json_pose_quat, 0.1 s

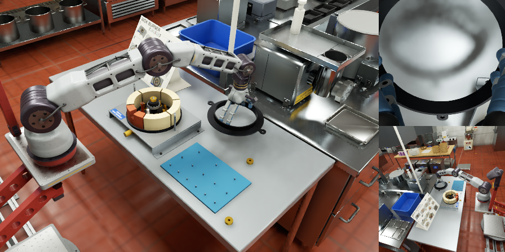R 990 -278 90, 0 1 -100, -100 -10 0, 126, tips 18 -87 134, 18 83 142, -18 83 142, -18 -86 142. Base. Camera 31 -988 1012, 52 55 -65, 74 -67 3
{"arm": {"position": [0.990, -0.278, 0.090], "rotation": [0.004, -0.741, 0.671, 0.004], "gripper": 0.126, "thumb": [0.018, -0.087, 0.134], "index": [0.018, 0.083, 0.142], "middle": [-0.018, 0.083, 0.142], "ring": [-0.018, -0.086, 0.142]}, "base": [0.000, 0.000, 0.000]}

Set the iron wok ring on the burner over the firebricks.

{"arm": {"position": [0.969, -0.254, 0.148], "rotation": [0.003, -0.823, 0.568, 0.000], "thumb": [0.022, -0.125, 0.097], "index": [0.018, 0.128, 0.091], "middle": [-0.018, 0.128, 0.091], "ring": [-0.018, -0.113, 0.113]}}
